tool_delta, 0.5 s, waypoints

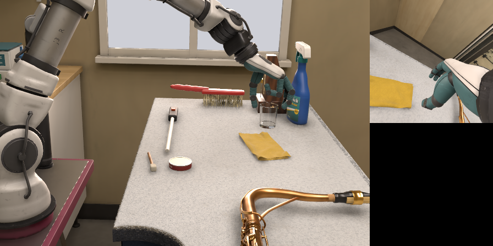R 233 352 1209, 6 100 -3, 98 -6 -18, 62, tips 15 8 124, 24 85 126, 6 85 125, -10 40 66. Camera 1416, 1 32 95, 100 -2 0

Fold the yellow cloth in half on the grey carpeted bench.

done
